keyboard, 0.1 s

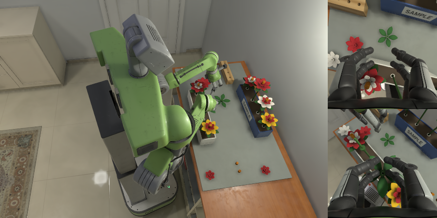R 279 1053 711, 31 78 54, 86 1 -51, 7, tips 18 -12 145, 18 11 145, -18 14 146, -18 -15 146. L 345 1099 891, 32 94 13, 36 0 -93, 40, tips 18 28 147, 18 -28 147, -18 -28 147, -18 28 147. Base. Camera 1314, 2 85 53, 100 -2 0

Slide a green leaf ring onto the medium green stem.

R> f5 x1 L> x1
